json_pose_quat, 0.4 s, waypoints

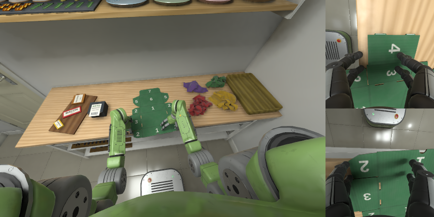R 456 -122 882, -1 12 -99, -7 99 12, 126, tips 18 -75 146, 18 74 147, -18 74 147, -18 -75 146. L 491 199 884, 20 1 -98, 98 6 20, 75, tips 18 46 146, 18 -46 146, -18 -45 146, -18 45 147. Base. Camera 102 -9 1655, 56 -7 -83, -13 -99 0
{"right": {"position": [0.456, -0.122, 0.882], "rotation": [0.001, 0.035, -0.998, -0.061], "gripper": 0.126, "thumb": [0.018, -0.075, 0.146], "index": [0.018, 0.074, 0.147], "middle": [-0.018, 0.074, 0.147], "ring": [-0.018, -0.075, 0.146]}, "left": {"position": [0.491, 0.199, 0.884], "rotation": [0.068, 0.680, 0.726, 0.073], "gripper": 0.075, "thumb": [0.018, 0.046, 0.146], "index": [0.018, -0.046, 0.146], "middle": [-0.018, -0.045, 0.146], "ring": [-0.018, 0.045, 0.147]}, "base": [0.000, 0.000, 0.000]}

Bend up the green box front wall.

{"right": {"position": [0.439, -0.122, 0.887], "rotation": [-0.001, 0.003, -0.998, -0.061], "thumb": [0.019, -0.074, 0.146], "middle": [-0.018, 0.073, 0.147], "ring": [-0.018, -0.074, 0.147]}, "left": {"position": [0.496, 0.206, 0.886], "rotation": [0.073, 0.703, 0.704, 0.073], "index": [0.018, -0.045, 0.146], "ring": [-0.018, 0.045, 0.146]}}
